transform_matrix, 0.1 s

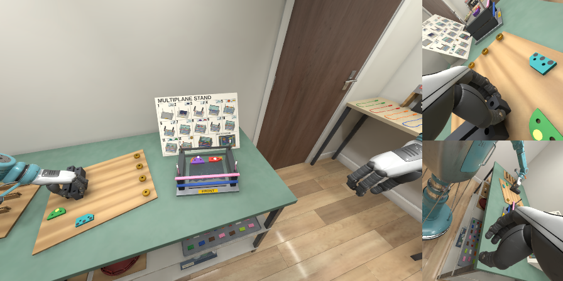R 383 -369 232, 0 0 -100, -3 100 0, 26, tips 16 26 125, 24 67 126, 6 68 126. L 424 555 37, 0 0 -100, -56 83 0, 18, tips 16 -29 124, 24 -62 125, 7 -62 125. Base. Head 4 39. Camera 152 6 557, 77 6 -63, 7 -100 0
right matrix: -1.000 -0.031 -0.002 0.383 -0.031 1.000 0.000 -0.369 0.002 0.000 -1.000 0.232; gripper: 0.026; thumb: 0.016 0.026 0.125; index: 0.024 0.067 0.126; middle: 0.006 0.068 0.126
left matrix: -0.832 -0.555 0.003 0.424 -0.555 0.832 0.003 0.555 -0.004 0.001 -1.000 0.037; gripper: 0.018; thumb: 0.016 -0.029 0.124; index: 0.024 -0.062 0.125; middle: 0.007 -0.062 0.125
base: 0.000 0.000 0.000
head: 0.072 0.688

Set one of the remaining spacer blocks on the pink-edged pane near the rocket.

left matrix: -0.832 -0.554 0.003 0.428 -0.554 0.832 0.004 0.549 -0.004 0.002 -1.000 0.037; gripper: 0.004; thumb: 0.017 -0.049 0.117; index: 0.023 -0.052 0.122; middle: 0.006 -0.052 0.121
head: 0.073 0.688
